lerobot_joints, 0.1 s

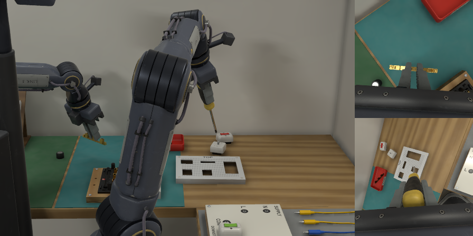R joints 40 -8 51 92 -23 68 -120, 443 -254 292, 49 -7 -87, -67 -66 -33, 29. L joints 25 40 59 93 117 -62 29, 557 128 84, 37 -12 -92, -35 -94 -2, 10. Torso joints 394. Base. Camera -839 -609 726, 89 30 -35, 32 -95 0
{"right_j1.pos": 40.4, "right_j2.pos": -7.8, "right_j3.pos": 51.4, "right_j4.pos": 91.7, "right_j5.pos": -23.0, "right_j6.pos": 68.1, "right_j7.pos": -119.9, "right_grip.pos": 26, "left_j1.pos": 25.0, "left_j2.pos": 40.2, "left_j3.pos": 58.5, "left_j4.pos": 93.2, "left_j5.pos": 116.7, "left_j6.pos": -61.7, "left_j7.pos": 29.2, "left_grip.pos": 9, "t1.pos": 393.7, "forward.pos": 0.0, "left.pos": 0.0, "turn_left.pos": 0.0}

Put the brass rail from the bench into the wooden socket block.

{"right_j1.pos": 40.4, "right_j2.pos": -7.8, "right_j3.pos": 51.4, "right_j4.pos": 91.8, "right_j5.pos": -23.0, "right_j6.pos": 68.1, "right_j7.pos": -119.9, "right_grip.pos": 0, "left_j1.pos": 29.3, "left_j2.pos": 39.4, "left_j3.pos": 65.6, "left_j4.pos": 99.6, "left_j5.pos": 121.5, "left_j6.pos": -59.9, "left_j7.pos": 17.1, "left_grip.pos": 0, "t1.pos": 393.8, "forward.pos": 0.0, "left.pos": 0.0, "turn_left.pos": 0.0}
